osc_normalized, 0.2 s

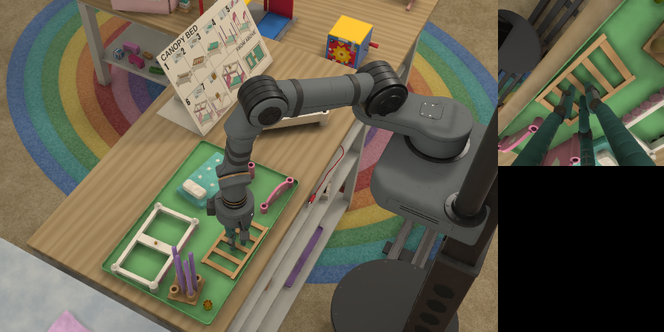R 449 291 21, 0 1 -100, 3 100 1, 22. Base. Camera -32 1059 1496, 31 -54 -78, -87 -49 -1

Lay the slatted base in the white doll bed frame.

[-0.002, -0.009, 0.130, 0.000, 0.000, -0.014, 0.81, 0.000, 0.000, 0.000]
